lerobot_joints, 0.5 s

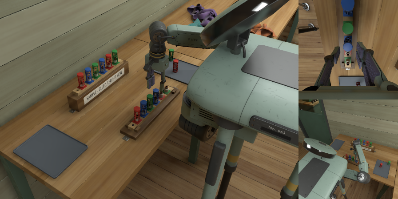R joints 101 110 -61 130 -56 98 -53, 493 -147 130, 0 -1 -100, 100 0 0, 42. Torso joints 553. Base. Camera -26 730 882, 41 -65 -63, -84 -54 1
{"j1.pos": 101.4, "j2.pos": 109.5, "j3.pos": -60.8, "j4.pos": 130.5, "j5.pos": -56.4, "j6.pos": 97.7, "j7.pos": -53.2, "grip.pos": 35, "t1.pos": 553.5, "forward.pos": 0.0, "left.pos": 0.0, "turn_left.pos": 0.0}

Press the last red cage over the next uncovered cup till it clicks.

{"j1.pos": 103.3, "j2.pos": 107.1, "j3.pos": -64.6, "j4.pos": 117.4, "j5.pos": -62.7, "j6.pos": 103.2, "j7.pos": -68.5, "grip.pos": 35, "t1.pos": 553.6, "forward.pos": 0.0, "left.pos": -0.1, "turn_left.pos": 0.0}
